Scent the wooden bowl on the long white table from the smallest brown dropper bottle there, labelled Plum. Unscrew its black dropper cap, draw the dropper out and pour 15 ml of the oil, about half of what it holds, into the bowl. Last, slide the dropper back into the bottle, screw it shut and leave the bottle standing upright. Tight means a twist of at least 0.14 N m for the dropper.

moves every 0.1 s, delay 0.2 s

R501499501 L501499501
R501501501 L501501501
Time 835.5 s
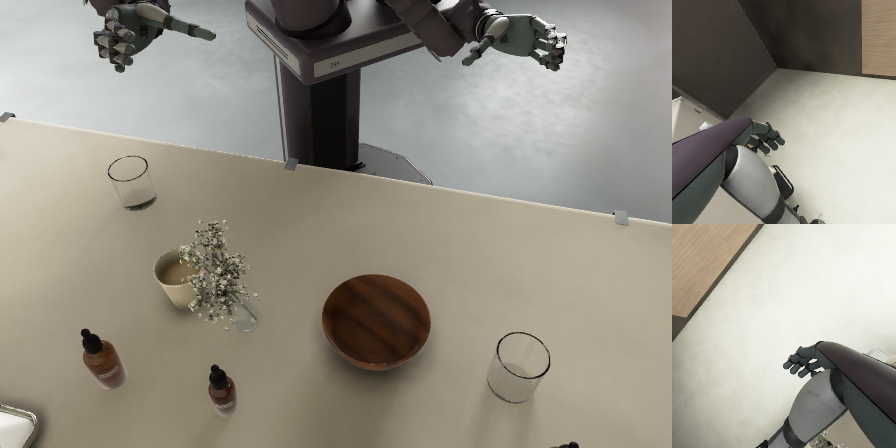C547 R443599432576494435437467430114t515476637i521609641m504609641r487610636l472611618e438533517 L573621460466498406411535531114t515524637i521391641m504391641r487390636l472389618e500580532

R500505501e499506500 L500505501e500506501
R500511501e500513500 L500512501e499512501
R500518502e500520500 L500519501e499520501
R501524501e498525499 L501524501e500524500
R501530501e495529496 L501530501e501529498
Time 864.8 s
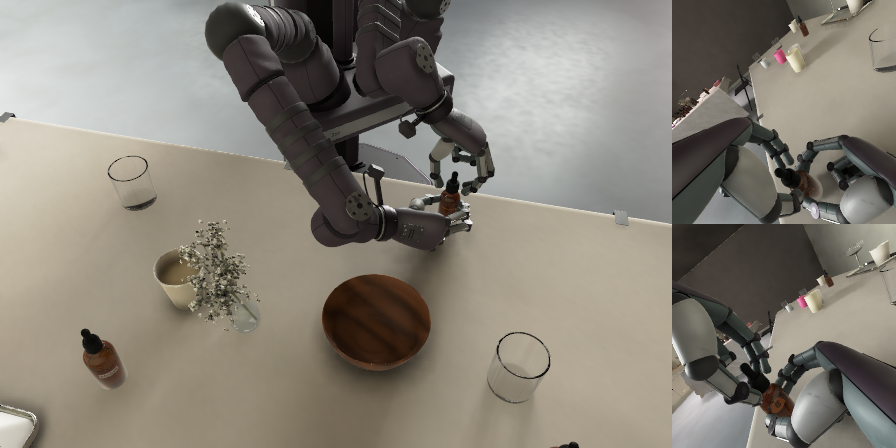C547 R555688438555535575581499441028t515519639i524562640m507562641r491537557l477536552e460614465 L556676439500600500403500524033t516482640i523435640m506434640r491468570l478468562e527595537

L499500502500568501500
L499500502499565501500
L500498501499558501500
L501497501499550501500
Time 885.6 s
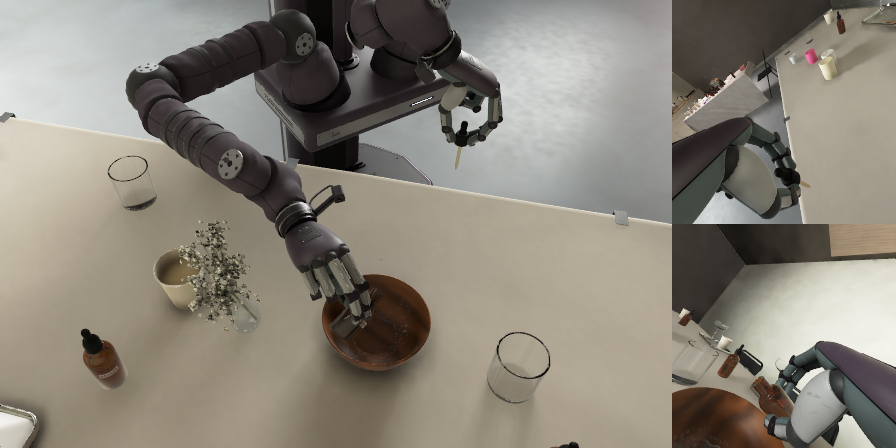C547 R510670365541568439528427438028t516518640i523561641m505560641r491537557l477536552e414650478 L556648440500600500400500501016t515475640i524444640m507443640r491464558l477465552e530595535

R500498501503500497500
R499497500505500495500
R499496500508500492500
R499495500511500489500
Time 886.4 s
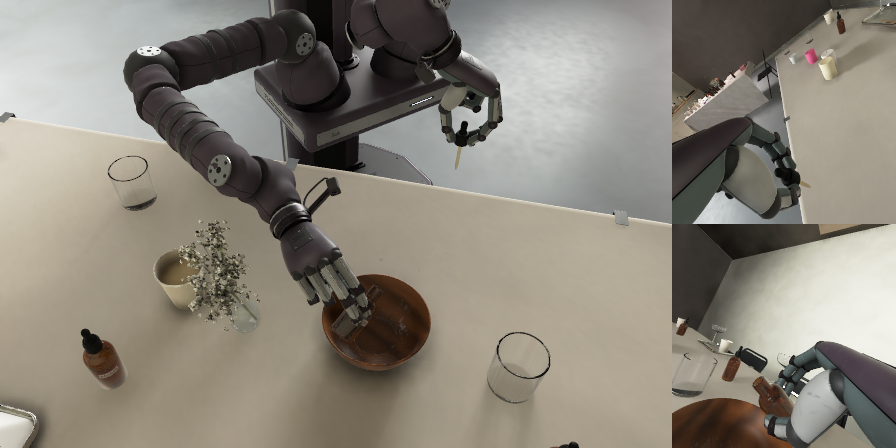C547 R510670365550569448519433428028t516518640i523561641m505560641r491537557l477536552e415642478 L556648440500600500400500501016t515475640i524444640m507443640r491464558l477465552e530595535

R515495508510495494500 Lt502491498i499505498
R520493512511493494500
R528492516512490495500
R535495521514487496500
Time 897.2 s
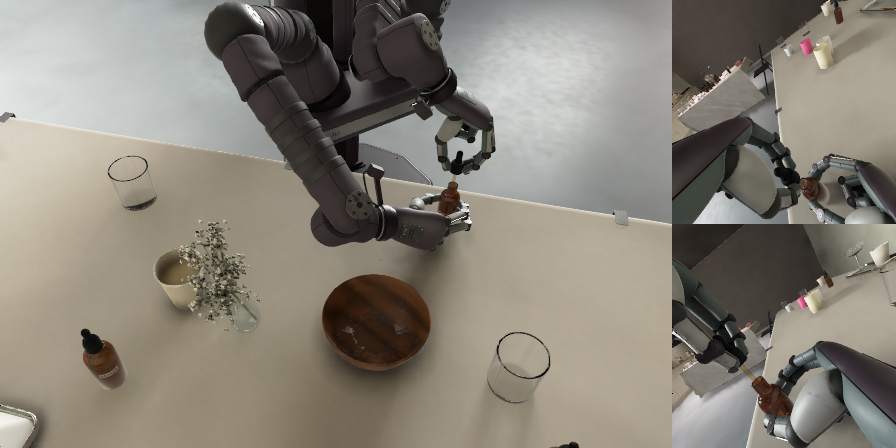C547 R555688438555536575581499441028t517518640i523561641m507560641r491537557l477536552e460614466 L556665440498600498400498501017t515474640i523443640m506443640r491464558l477465552e528596535

hold
hold
hold
L499502500501500497500
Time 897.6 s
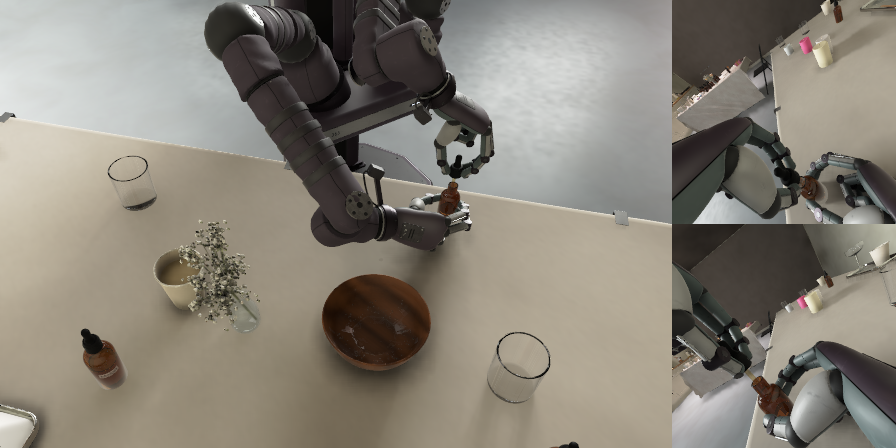C547 R555688438555536575581499441028t518518640i523561641m507560641r491537557l477536552e460614466 L556667440498600498400498501017t515474640i523443640m506443640r491464558l477465552e527597535

L498505500502500494500
L496509500502500492500
L496511500501500492500
L497511500501500493500
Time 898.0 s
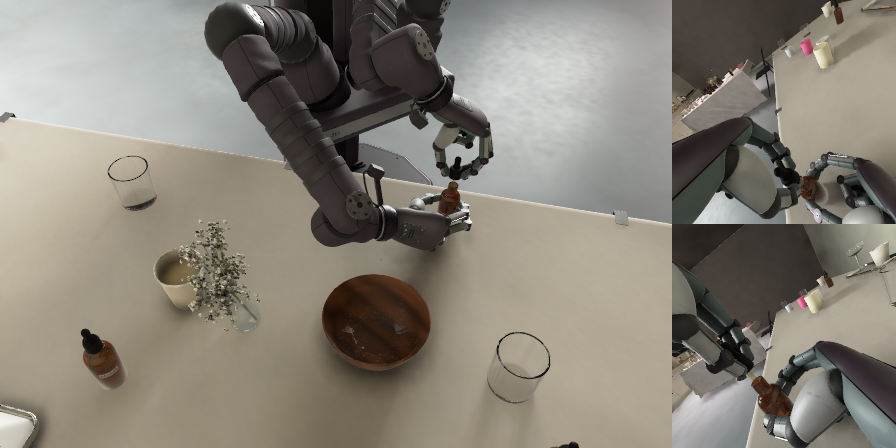C547 R555688438555536575581499441028t518518640i523561641m507560641r491537557l477536552e460614465 L556668439502600500400502501017t515474640i523443640m506443640r491464558l477465552e526598534

L498510501500500494500
L499508501500500496500
L499505501
L501503501
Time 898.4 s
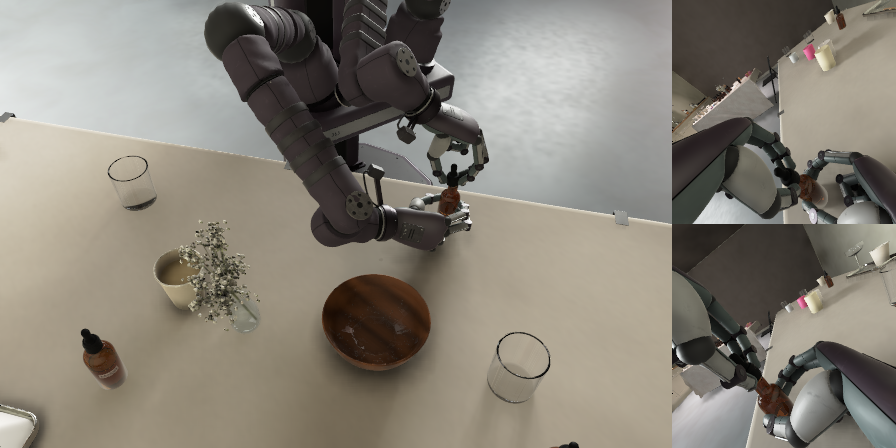C547 R556688438555536575581499441028t518518640i523561641m507560641r491537557l477536552e460614465 L555672439511599501401511501017t515474640i523443640m506443640r491464558l477465552e522602533

L502502501
L504501502500500501500
L504501501500500503500
L504502501500500506500
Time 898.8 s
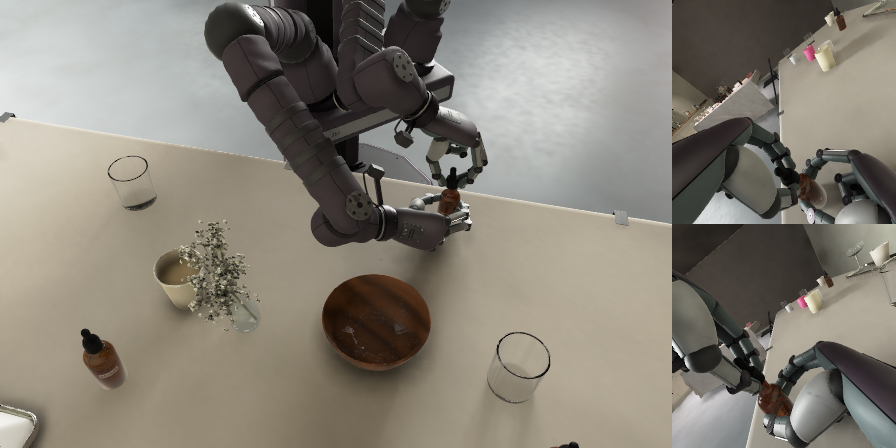C547 R556688438555536575581499441028t518518640i523561641m507560641r491537557l477536552e460614465 L555673439512599501401512501017t515474640i523443640m506443640r491464558l477465552e521603533

L503502501500500507500
L503504502500500507500
L502505502500500507500t500489498m500504499
L501506502499500505500
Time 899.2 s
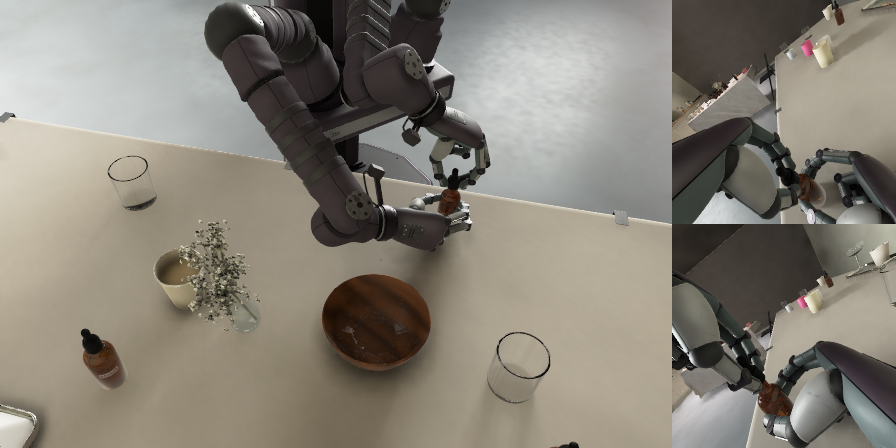C547 R556688438555536575581499441028t518518640i523561641m507560641r491537557l477536552e460614465 L556673439507600501400507501017t515475640i523444640m506443640r491464558l477465552e523602532

L500503501t501489497m500504498
Lt501490498
Lt501491498i499505498
Lt501492498m500504498
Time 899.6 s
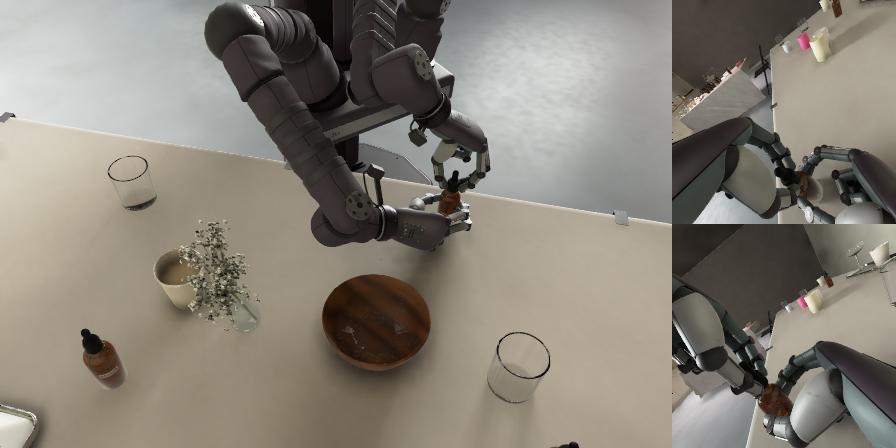C547 R555688438555536575581499441028t518518640i523561641m507560641r491537557l477536552e460614465 L556675439500600500400500501016t514474640i523443640m506442640r491464558l477465552e526600533

hold
hold
L500500501500508500500t501490498i499506498
L500500501500518500500m500505498
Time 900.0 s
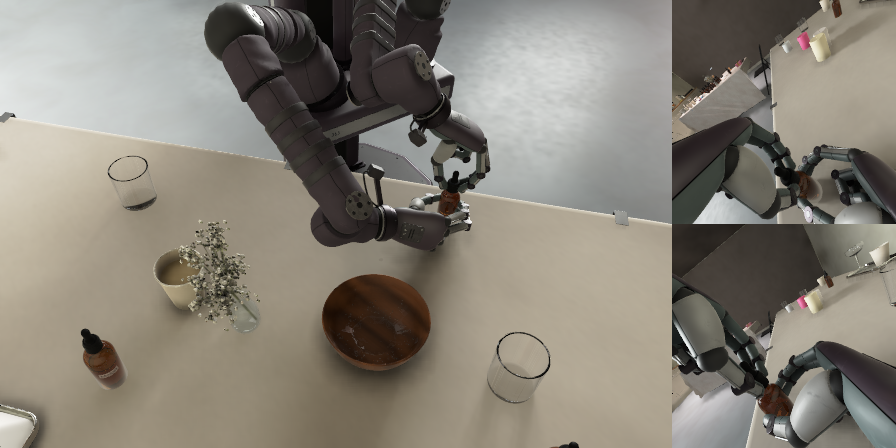C547 R555688438555536575581499441028t518518640i523561641m507560641r491537557l477536552e460614465 L556676439500600500400500501017t514474640i523443640m506442640r491464558l477465552e525600533

L500499501500536500500t501489498i499507498
L501499501500552500500
L501499502500563501500
Rt501542485m498477489 L500500502499567501500t501490498i499506498m500504498
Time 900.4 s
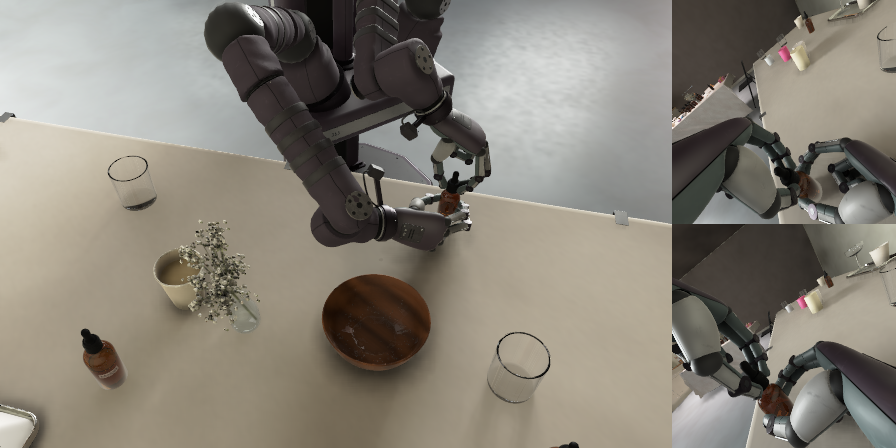C547 R555688438555536575581499441028t518518640i523561641m507560641r491537557l477536552e460614465 L556676439500600500404500527016t514474640i523443640m506443640r491464558l477465552e526596536

L500500502499567501500t501491498i499505498m500503498
L499501502499566501500t501492498
L500500501499560500500i499504498m500503499
L500499501499553500500
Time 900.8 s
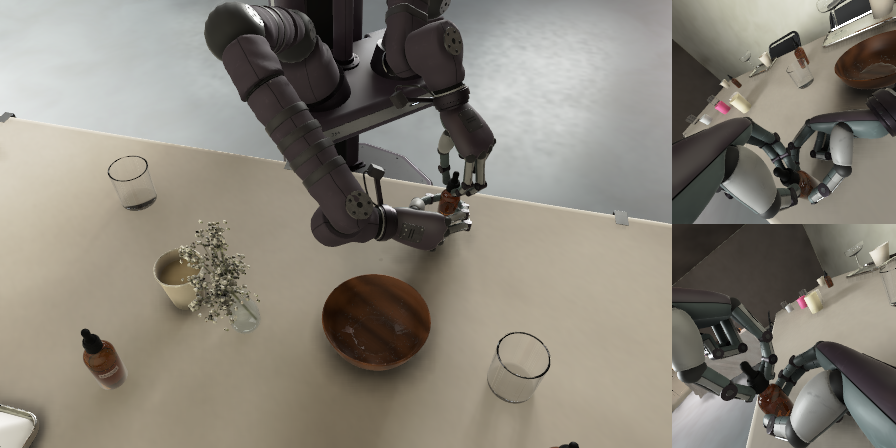C547 R556688438555536575581499441028t517518640i523561641m507560641r491537557l477536552e460614465 L556676439500600501442499581016t515475640i523444640m506443640r491464558l477465552e538583547

L501499500499547501500t501488498i499506498m500504499e575505495
L501499501499544501500t501487497i499507498m500505498e569513492
L501499500499543501500e562519488
L500500501500544501500t501488497i499506498m500504498
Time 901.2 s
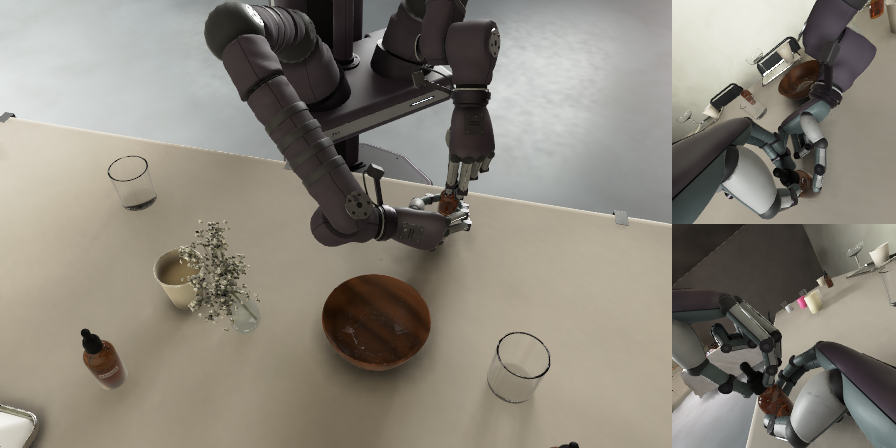C547 R555688438555536575581499441028t517517640i523561641m507560641r491537557l477536552e460614465 L556676439501600501504499600016t515475640i523444640m506443640r491464558l477465552e565580549

L500500501501550501500t501489497e561536478
L500499501501556502500t501490498i499505498m500503499
L501499501501563502500
L501499501501566503500
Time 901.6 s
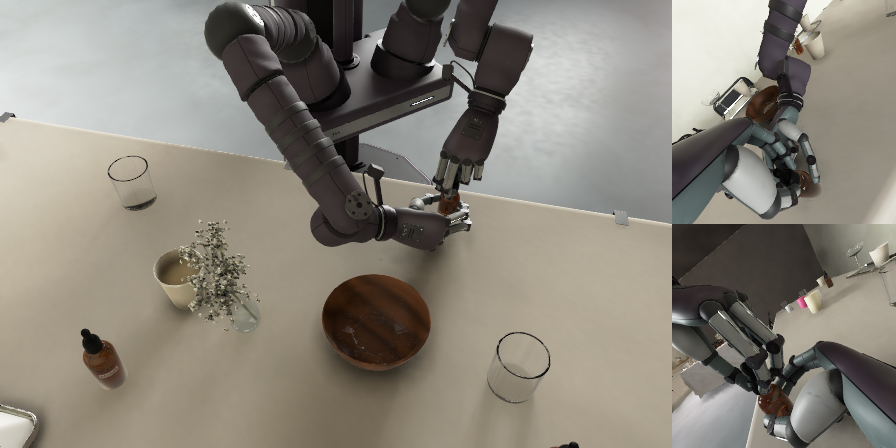C547 R555688438555536575581499441028t517517640i523561641m507560641r491537557l477536552e459614465 L556676439502600500561498579016t515475640i523444640m506443640r491464558l477465552e585588545

L501499501501568502500
L501499501501568502500
L501499501501561502500
R500502502 L501500502501551501500t499491498i499504499m500502499
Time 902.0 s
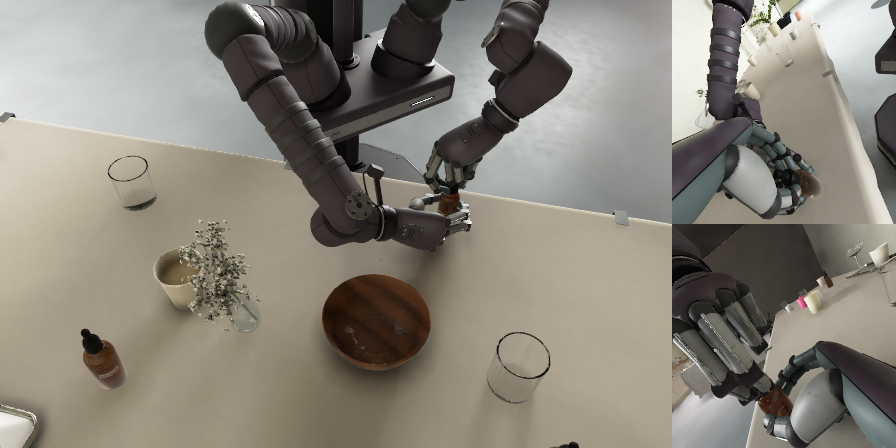C547 R555688438555536575581499441028t517517640i523561641m507560641r491537557l477536552e459614466 L556676439502600500599499514017t516475640i523444640m506444640r491464558l477465552e597607531

L501500503501534501500t499496499i500502499m500501499
Lt500501500i500500499m500499500
Lt500503500i500498500m500497500
Lt500504500i500496500m500495500
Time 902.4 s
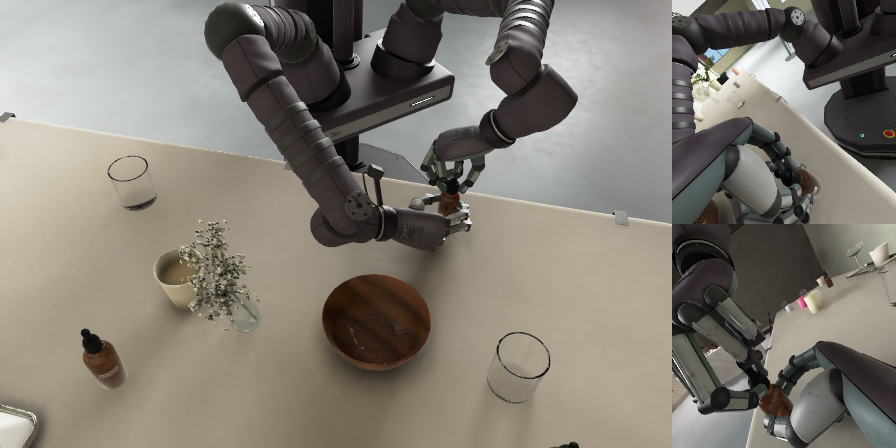C547 R555688438555536575581499441028t517518640i523561641m507560641r491537557l477536552e459614466 L556676439500600499592500460018t516476640i524443640m506443640r491464558l477465552e588621517

Lt499506499i500492500m500493500r500502504l501502503
Lt499504500r500503507l501503506
Ri498480492 Lt499502500i500496501m500497501r500504508l501503507
Lr500501507l500501506
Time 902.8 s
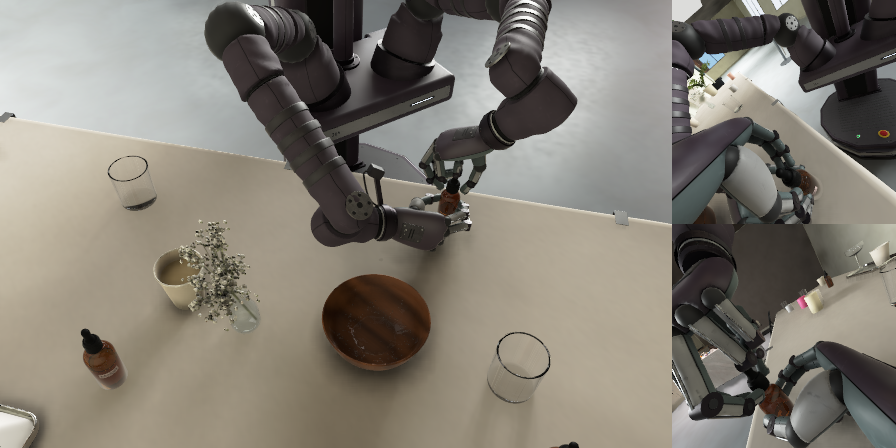C547 R556688438555536575581499441028t517518640i523561641m507560641r491537557l477536552e460614466 L556676439500600500590500457030t516481640i524437640m506437640r491465560l477466554e586623516

L500499501r500501505l500500504
Lt500499500
L500499501500495500500l500500501
L500499501500487500500
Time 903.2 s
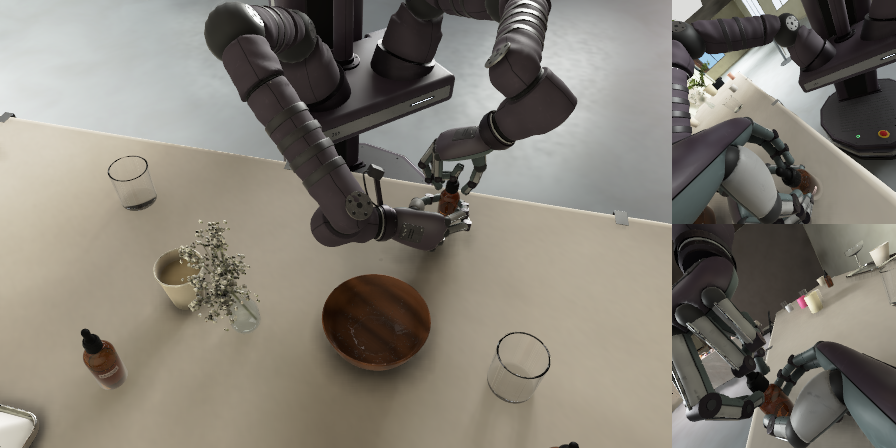C547 R555688438555536575581499441028t517517640i525560641m507560641r491537557l477536552e460614466 L556676439500600500591500457033t515482640i524434641m506435641r491468569l478468561e586623516

L501499501500470500500
L501499501500453500500
L501499502500440500500
L500499502500434500500
